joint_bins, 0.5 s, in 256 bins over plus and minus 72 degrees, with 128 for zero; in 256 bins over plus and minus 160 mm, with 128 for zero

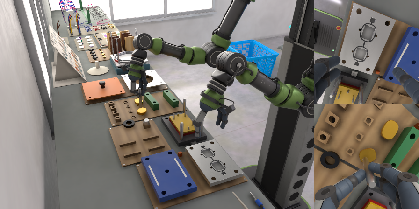R joints 8 18 94 24 -87 138, 597 -254 119, -8 -6 -100, -78 -62 10, 3, tips 0 -9 145, 12 11 146, -12 10 146. L joints -13 -2 127 -18 -88 -157, 467 165 166, 0 0 -100, 97 26 0, 87, tips 0 53 145, 12 -51 147, -12 -51 147. Torso joints 686. Base. Camera 884 830 737, -28 -81 -52, -94 34 -3

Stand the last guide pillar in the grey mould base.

109 111 150 113 131 155 0 128 128 128 128 128 128 128 128 128 128 128 128 128 128 128 177 128 128 128 128 128 128 128 128 128 128 128 128 128
